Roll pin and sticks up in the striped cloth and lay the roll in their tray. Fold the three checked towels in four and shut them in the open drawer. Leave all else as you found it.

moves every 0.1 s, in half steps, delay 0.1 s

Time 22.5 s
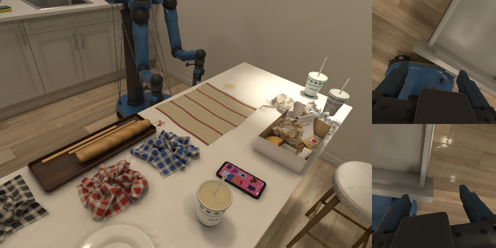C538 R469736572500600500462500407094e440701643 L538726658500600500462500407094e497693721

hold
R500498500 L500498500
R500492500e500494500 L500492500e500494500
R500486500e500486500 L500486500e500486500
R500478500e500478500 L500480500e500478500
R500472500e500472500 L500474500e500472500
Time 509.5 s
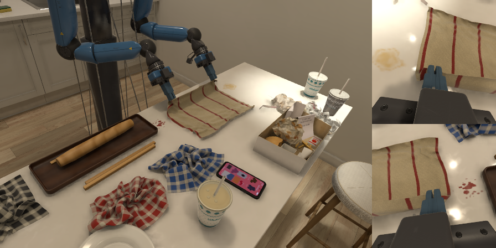C538 R494643469551572453432501427003e385605493 L544643522551572452432499427002e443602585

R471524526 L471524526
R477516521 L477518521
R485510515 L485510515
R492506506 L492504506
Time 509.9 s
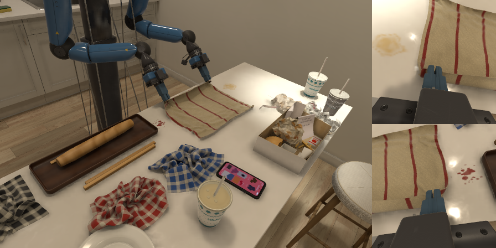C538 R489647474551572453432501427003e380605492 L539647527551572452432499426002e436599587

L498502502
R500500500
hold
hold
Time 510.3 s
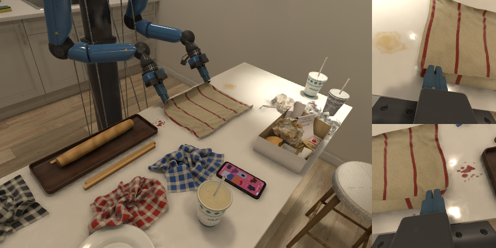C538 R489648474551572453432501427003e380604492 L539648527551572452432499427002e436599587

hold
R498492498502500502500 L500492502502500502500
R498484498504500506517 L502484504504500504518
R496484494506500508500 L506484506506500508500
R493486490507500510540 L508484508509500510540
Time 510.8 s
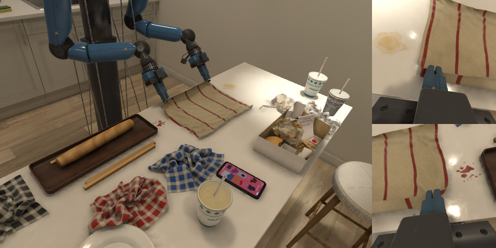C538 R489645474549574455432501427003e380605493 L539645528549574454432499427002e438600586

R489480489509500512540 L511480511511500509540
R485474489511500513540 L513474513513500511540
R492468492513500515540 L508470508515500515531
R500466494515502517540 L506464502517500517500
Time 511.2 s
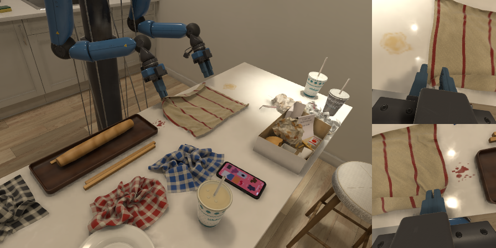C538 R486641472543582461432500426010e384605494 L541641530542581460432499427040e444602583

R510464495517502519533 L506464494519500519500
R518464495519500521500 L507466484519500521500
R524474493521500523500 L509476475519500523500
R530488492521500523500 L508488469521500523500
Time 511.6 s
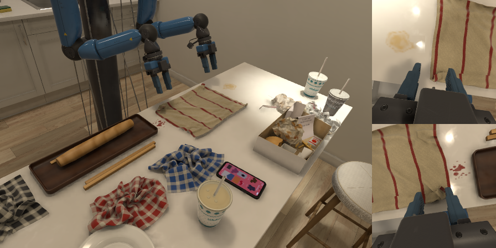C538 R489633471530592473432500427045e399605493 L542633528530591472432500427050e460605577

R540498494519500521500 L508496460521500523500
R548502497519500521500 L505502452519500521500
R544506498515500517500 L504506456515500517500
R534506498511500511500 L504506466511502511500
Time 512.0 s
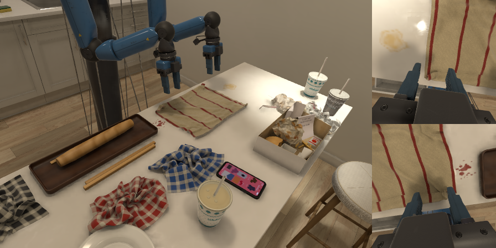C538 R498633470514598487432500427050e417602490 L544633519514598487432500426050e476605567

R516502501 L501502482504502506500
hold
R498498502500500500500
hold
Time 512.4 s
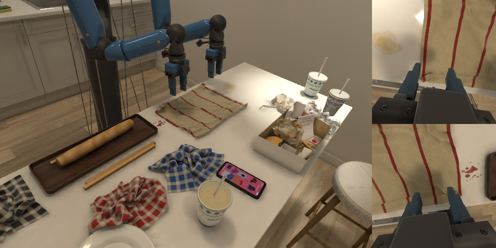C538 R501633470511599490432500427050e421601489 L544633515510599490432500427050e478605565

hold
hold
hold
L502500500
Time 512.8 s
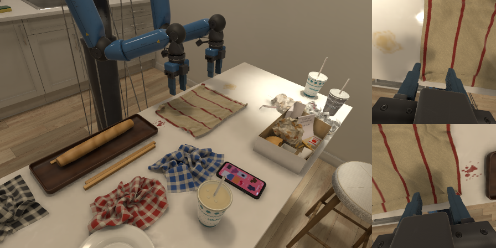C538 R501633470510599491432500427050e421601489 L544633515510599490432499427050e478605565

R500500500
L500500500
hold
hold
